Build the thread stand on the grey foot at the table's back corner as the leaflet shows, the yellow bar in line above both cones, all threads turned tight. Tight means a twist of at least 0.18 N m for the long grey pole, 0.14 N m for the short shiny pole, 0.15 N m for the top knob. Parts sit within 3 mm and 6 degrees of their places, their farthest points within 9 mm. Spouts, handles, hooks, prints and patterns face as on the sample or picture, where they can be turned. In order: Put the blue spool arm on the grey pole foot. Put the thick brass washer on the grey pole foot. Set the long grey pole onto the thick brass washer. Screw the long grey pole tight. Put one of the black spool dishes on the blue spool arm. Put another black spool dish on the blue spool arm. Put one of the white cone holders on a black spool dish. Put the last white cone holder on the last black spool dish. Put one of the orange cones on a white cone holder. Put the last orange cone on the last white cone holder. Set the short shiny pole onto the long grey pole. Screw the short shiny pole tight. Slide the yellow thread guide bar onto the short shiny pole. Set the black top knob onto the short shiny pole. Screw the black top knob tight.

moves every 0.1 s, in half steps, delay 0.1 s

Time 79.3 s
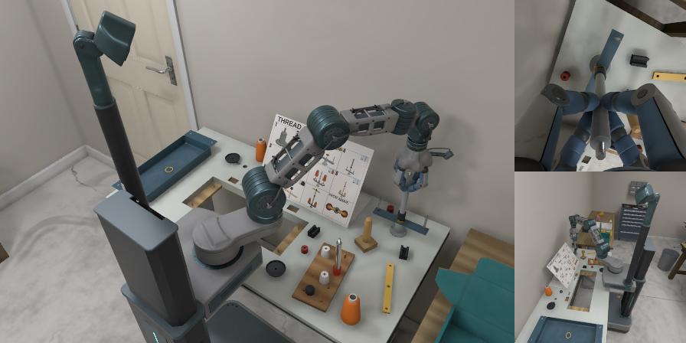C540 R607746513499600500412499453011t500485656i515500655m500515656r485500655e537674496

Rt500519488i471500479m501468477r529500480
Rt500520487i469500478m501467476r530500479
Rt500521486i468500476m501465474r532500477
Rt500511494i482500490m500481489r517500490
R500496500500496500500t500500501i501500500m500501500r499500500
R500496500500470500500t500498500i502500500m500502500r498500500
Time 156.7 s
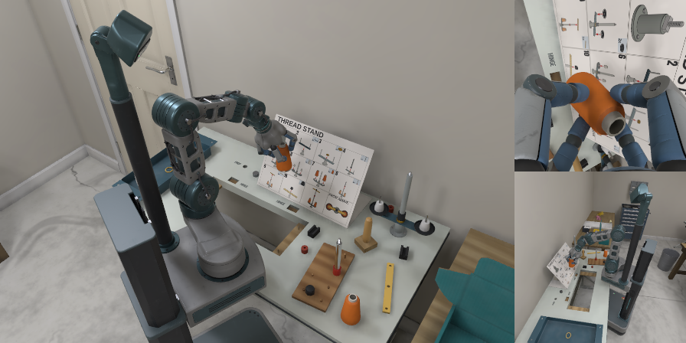C540 R512740554536589529593462499043t500469656i529500656m500531657r469500657e439653493

R608502425496506499500
R611500431496504499500
R614498436496504499500
R617498441497504497500
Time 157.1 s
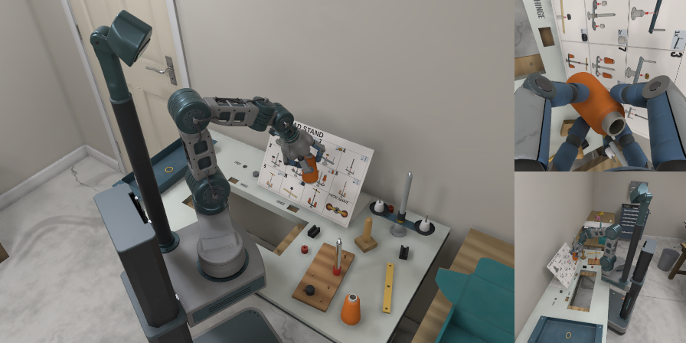C540 R535740539537589525592462497043t500469656i529500656m500531657r469500657e451653498

R619496448498504498500
R622494454498504498500
R625494461e605514508
R625496471500502500500
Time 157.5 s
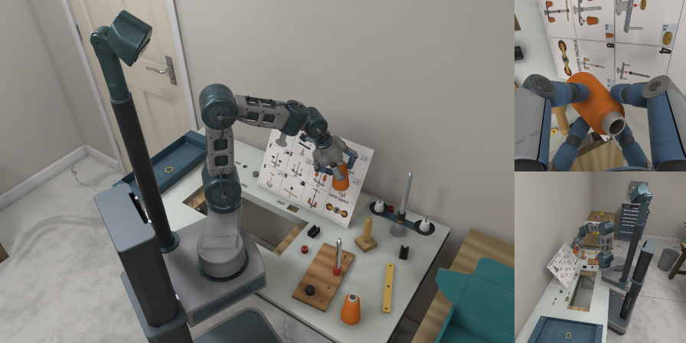C540 R561739528539589523592461495043t500469656i529500656m500531657r469500657e473655500

R621498481504502501500
R611506489511500504500
R585520494517498506500
R551530499515496505500
